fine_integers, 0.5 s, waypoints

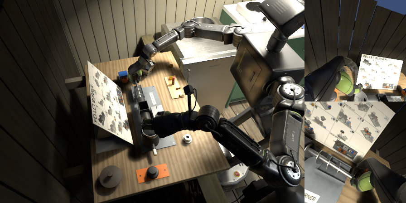R 632 -254 64, -2 10 -99, 100 8 -1, 7, tips 15 35 125, 23 57 125, 6 57 125, -10 40 60, -21 39 55. L 591 226 339, 28 -71 -64, -93 -37 0, 46, tips 15 -16 124, 23 -77 126, 6 -78 125, -10 -40 66, -22 -39 60. Base. Camera 651 668 970, -8 -63 -77, -99 14 0
63161,-25382,6361,-20773,-22434,-911,706,1529,3488,12455,2314,5739,12536,622,5651,12542,-959,4002,6022,-2079,3948,5451,59069,22596,33915,20558,-13949,9528,4601,1505,-1644,12443,2339,-7736,12580,633,-7753,12514,-1000,-4023,6603,-2152,-3892,5950,0,0,0

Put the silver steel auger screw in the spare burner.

63714,-25335,7842,-20915,-23066,-115,0,1633,5200,11848,2177,4959,12270,549,4658,12048,-957,4099,5681,-2089,4043,5219,59069,22621,33915,20552,-13943,9535,4637,1490,-1646,12439,2334,-7733,12583,636,-7816,12519,-1008,-4026,6527,-2161,-3917,5898,-7,-4,0
